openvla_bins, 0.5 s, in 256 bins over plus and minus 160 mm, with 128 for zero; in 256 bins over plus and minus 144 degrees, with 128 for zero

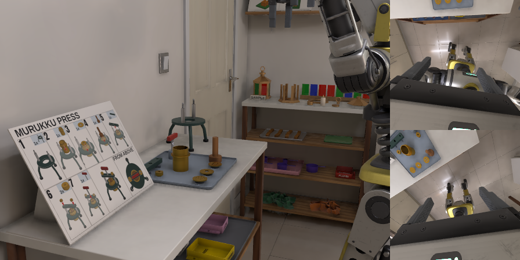R 301 -373 1477, 0 97 23, 60 -19 78, 110. L 317 -376 1232, 0 97 24, 60 -19 78, 110. Base. Camera 486, 0 -97 -23

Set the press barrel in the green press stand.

129 128 129 128 128 128 255 128 128 128 128 128 128 255 139 128 124
